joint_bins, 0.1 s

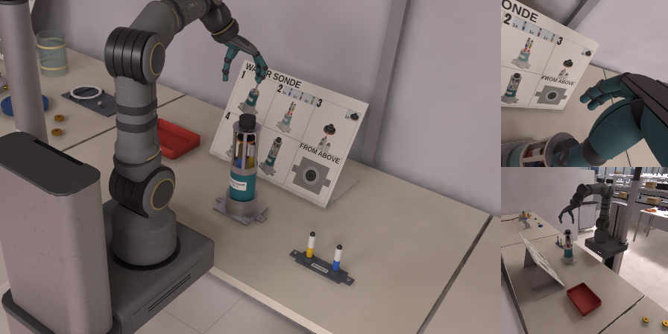R joints -1 -6 16 98 -29 72 66, 441 45 356, -3 3 -100, 73 -69 -4, 66, tips 13 0 105, 20 79 105, 5 79 105. Torso joints 589. Base. Camera -592 -670 889, 71 46 -53, 58 -81 7

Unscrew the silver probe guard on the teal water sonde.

128 138 128 119 128 149 162 172 128 129 128 128 126 128 128 127 128 128 128 128 128
